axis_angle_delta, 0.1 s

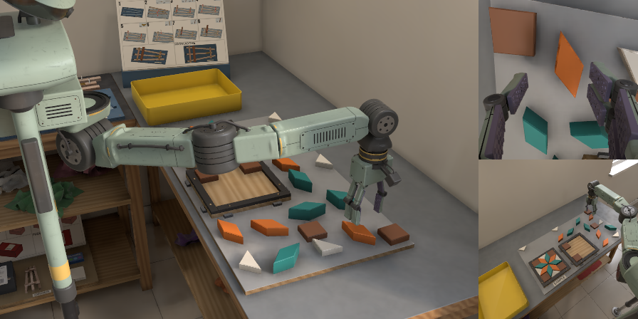R 818 -319 86, -1 1 -100, -99 -16 1, 68. Base. Camera 128 -1296 886, 31 81 -49, 93 -36 -1

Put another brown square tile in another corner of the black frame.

position: 1.9 -2.4 -1.2; rotation: -0.18 -0.09 -0.98 5.1
